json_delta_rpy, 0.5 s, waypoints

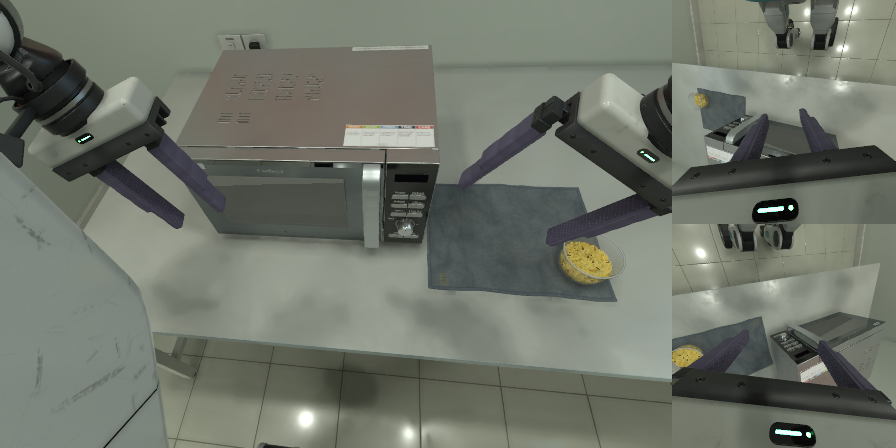R 448 -279 371, 15 43 -89, 28 85 45, 128. L 417 134 382, 1 -31 -95, -24 92 -30, 57. Camera 164 -118 741, 55 13 -83, 11 -99 -9

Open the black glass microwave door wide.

{"right": {"position": {"x": 43.6, "y": -35.6, "z": -79.5}, "rotation": {"roll": 32.6, "pitch": 3.8, "yaw": -30.9}}, "left": {"position": {"x": 27.2, "y": -70.2, "z": -63.9}, "rotation": {"roll": -20.9, "pitch": 16.1, "yaw": 25.4}, "grip": 0.37}}
